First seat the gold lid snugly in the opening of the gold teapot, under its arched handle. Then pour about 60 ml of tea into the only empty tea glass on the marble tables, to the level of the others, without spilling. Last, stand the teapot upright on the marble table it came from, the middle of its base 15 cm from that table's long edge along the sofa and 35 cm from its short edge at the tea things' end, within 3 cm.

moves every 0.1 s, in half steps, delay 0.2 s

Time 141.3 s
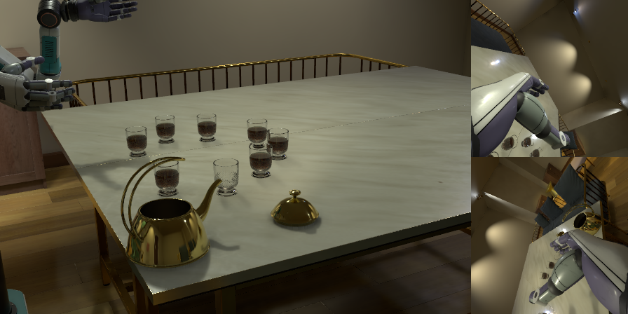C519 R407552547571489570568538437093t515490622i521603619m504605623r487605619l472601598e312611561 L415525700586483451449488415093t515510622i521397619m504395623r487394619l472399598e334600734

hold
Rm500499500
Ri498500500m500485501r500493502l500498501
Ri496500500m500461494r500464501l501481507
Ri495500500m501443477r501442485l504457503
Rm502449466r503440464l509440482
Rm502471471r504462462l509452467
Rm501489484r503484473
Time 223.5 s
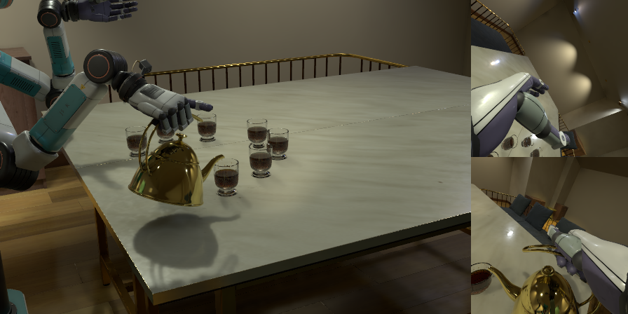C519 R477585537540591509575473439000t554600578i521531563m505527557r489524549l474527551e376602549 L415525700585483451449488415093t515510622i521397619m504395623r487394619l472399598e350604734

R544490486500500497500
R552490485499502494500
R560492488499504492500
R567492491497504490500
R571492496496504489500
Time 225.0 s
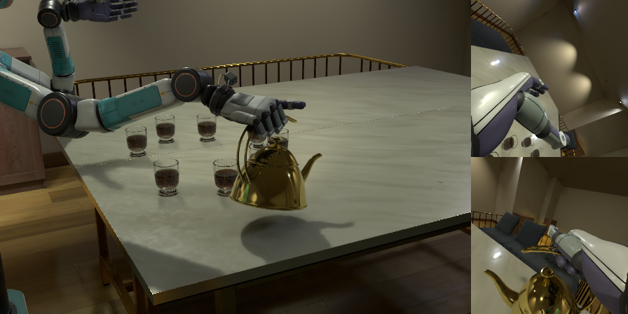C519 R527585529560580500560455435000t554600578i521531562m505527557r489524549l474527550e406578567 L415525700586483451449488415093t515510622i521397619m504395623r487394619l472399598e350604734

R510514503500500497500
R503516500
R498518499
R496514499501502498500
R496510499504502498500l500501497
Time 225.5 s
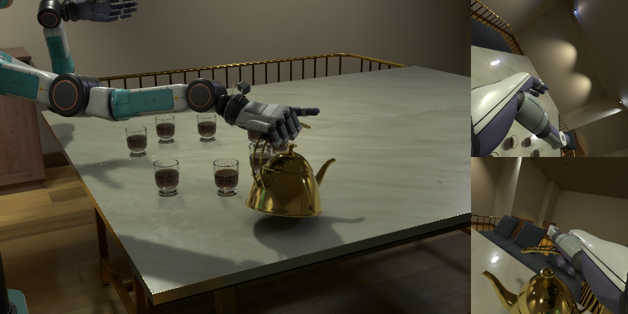C519 R533590530563578498558452435000t554600578i521530562m505527557r489524549l474527549e411569573 L415525700586483451449488415093t515510622i521397619m504395623r487394619l472399598e350604734

R497504500504500498500
R494502501504500498500
R496504499504500498500
R498504499504500498500l499501497
R497502500502500497500
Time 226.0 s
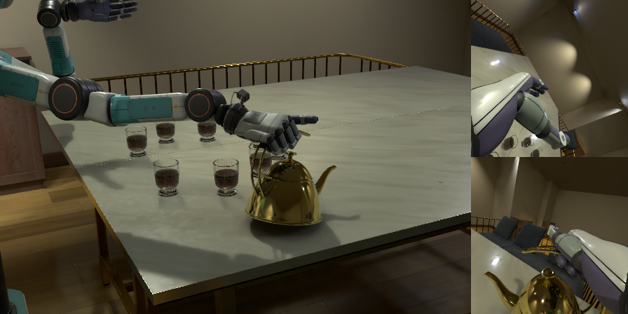C519 R533593530565576500556452433000t554600578i521530562m505527557r489524549l474526547e410572572 L415525700586483451449488415093t515510622i521397619m504395623r487394619l472399598e350604734

R497502500502500497500
R497504498504500498500
R497502500505500496500
R496498499504500495500
R496498499502500497500
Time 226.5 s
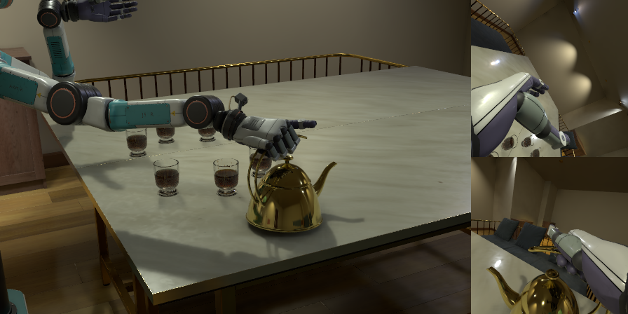C519 R533595529567574503555453431000t554600578i521530562m505527557r489524549l473526546e409574571 L415525700586483451449488415093t515510622i521397619m504395623r487394619l472399598e350604734

R497500498502500497500
R497500498504500498500
R497500498504500498500
R496500499
hold
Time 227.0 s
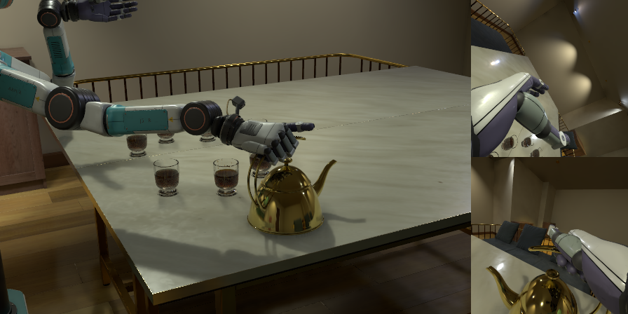C519 R532596529570571506553453430000t554600578i521530562m505527557r489524549l473526546e408576570 L415525700586483451449488415093t515510622i521397619m504395623r487394619l472399598e350604734

R499500502
R498500499
hold
R497494500
R499494502
